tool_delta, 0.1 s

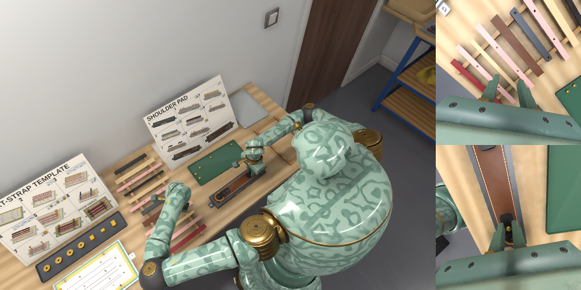R 122 1234 659, 0 100 0, -61 0 79, 16. L -201 1179 448, -17 98 5, 29 1 96, 38. Base. Camera 1277, -2 84 55, 100 3 0

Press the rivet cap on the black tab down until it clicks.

R500500496500500500510 L500500500 B500500500
